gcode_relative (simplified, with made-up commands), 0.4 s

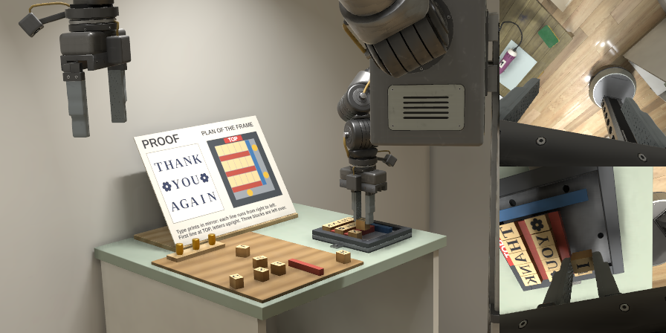R 231 -471 66, 0 0 -100, -85 53 0, 27. L 461 469 457, 0 0 -100, 0 -100 0, 110. Camera -31 1496 621, 26 -94 -21, -97 -26 -4

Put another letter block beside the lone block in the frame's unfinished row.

T1 G91 G1 X-0.9 Y-0.3 Z-9.3 A0.0 B0.0 C0.0 S0.0
